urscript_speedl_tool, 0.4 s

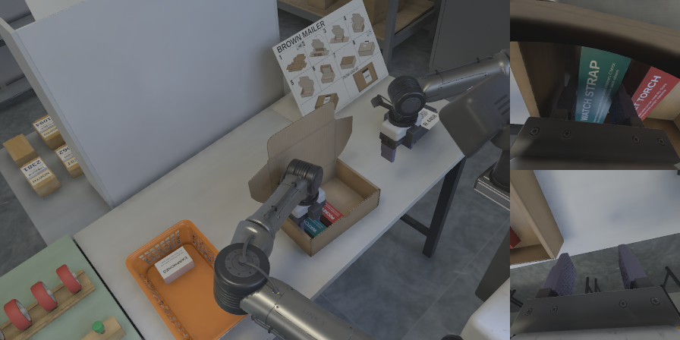R 281 821 818, 0 100 0, 80 0 60, 62. L 26 928 685, 0 100 0, 80 0 60, 43. Base. Camera 1743, -9 72 69, 99 12 0

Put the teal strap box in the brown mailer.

speedl(in_tool([0.000, 0.000, 0.000, 0.00, 0.00, 0.00]), a=5) # right
rq_move(88) # right
speedl(in_tool([0.000, 0.001, 0.029, 0.00, 0.00, 0.00]), a=5) # left
rq_move(97) # left
set_base([0.000, 0.000, 0.000])
